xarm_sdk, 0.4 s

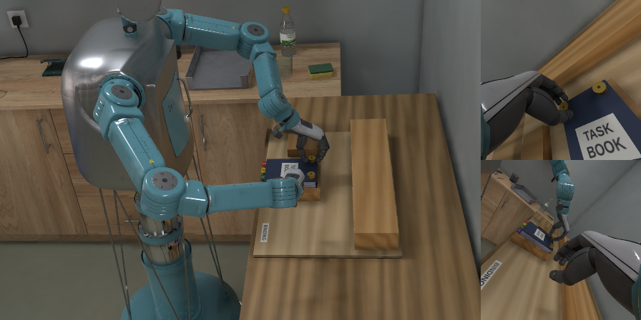R 474 -234 1001, 7 34 -94, 19 92 34, 21, tips 15 29 125, 24 64 126, 6 65 125. L 509 40 933, 0 -1 -100, -98 -17 0, 22, tips 17 -28 124, 24 -64 125, 6 -66 125. Base. Camera 599 -1634 2138, -15 80 -58, 99 11 -10
right.set_servo_cartesian([474.4, -233.6, 1000.9, 159.9, -0.1, 168.2])
right.set_gripper_position(185)
right.move_thumb(14.9, 28.9, 124.5)
right.move_index(24.2, 64.4, 125.7)
right.move_middle(6.2, 65.1, 125.3)
left.set_servo_cartesian([509.5, 40.2, 933.1, 179.8, -0.4, -79.9])
left.set_gripper_position(194)
left.move_thumb(17.2, -28.0, 124.5)
left.move_index(24.2, -63.7, 125.3)
left.move_middle(6.2, -66.3, 125.0)
base.move(0.0, 0.0, 0.0)

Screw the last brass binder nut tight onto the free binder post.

right.set_servo_cartesian([474.7, -233.4, 1000.7, 159.8, -0.1, 168.2])
right.set_gripper_position(188)
right.move_thumb(14.3, 28.6, 124.7)
right.move_index(24.2, 64.3, 125.7)
left.set_servo_cartesian([509.8, 39.4, 933.6, 179.8, 0.0, -27.6])
left.set_gripper_position(208)
left.move_thumb(15.4, -30.1, 124.2)
left.move_index(24.3, -63.1, 125.4)
left.move_middle(6.2, -64.1, 125.0)
base.move(0.0, 0.1, 0.0)
